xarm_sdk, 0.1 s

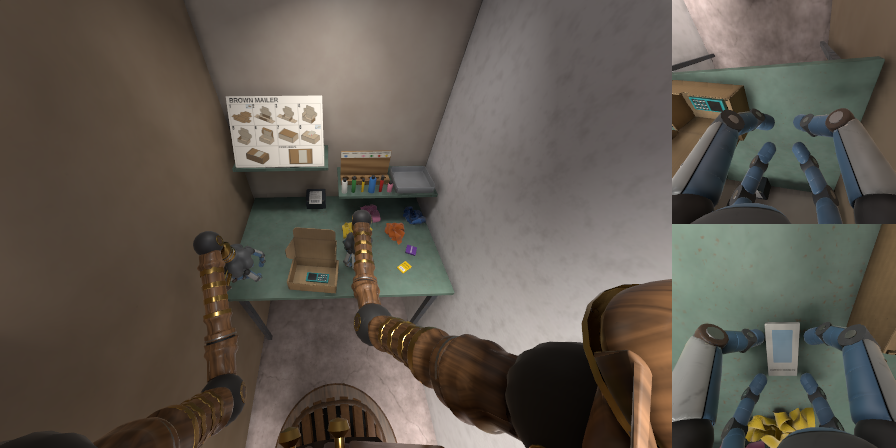R 728 -207 30, 3 -1 -100, 80 60 2, 83, tips 0 -52 179, 52 0 179, 0 51 179, -52 0 179. L 652 258 146, 21 -22 -95, -51 80 -30, 44, tips 0 32 179, 32 0 179, 0 -31 179, -32 0 179. Base. Head -8 47. Camera 115 -10 973, 67 -10 -74, -14 -99 0
right.set_servo_cartesian([727.7, -206.6, 29.7, 178.9, 1.2, 127.1])
right.set_gripper_position(361)
right.move_thumb(0.0, -51.5, 179.0)
right.move_index(52.1, -0.4, 178.7)
right.move_middle(-0.4, 51.1, 179.1)
right.move_ring(-52.1, 0.2, 178.7)
left.set_servo_cartesian([652.2, 258.2, 146.0, -162.4, 3.4, -146.5])
left.set_gripper_position(192)
left.move_thumb(0.0, 32.3, 179.0)
left.move_index(31.8, -0.2, 178.8)
left.move_middle(-0.3, -31.4, 179.3)
left.move_ring(-31.5, 0.3, 178.9)
base.move(0.0, 0.0, 0.0)
head.move(-8.3, 47.5)

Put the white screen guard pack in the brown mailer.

right.set_servo_cartesian([727.2, -206.8, 18.7, 180.1, 0.2, 127.1])
right.set_gripper_position(319)
right.move_thumb(0.0, -46.5, 179.0)
right.move_index(47.2, -0.4, 178.7)
right.move_middle(-0.4, 45.2, 179.1)
right.move_ring(-47.1, 0.2, 178.7)
left.move_thumb(0.0, 32.8, 179.0)
left.move_index(31.4, -0.2, 178.9)
left.move_middle(-0.3, -31.2, 179.3)
left.move_ring(-31.3, 0.3, 178.9)
base.move(0.0, -0.1, 0.0)
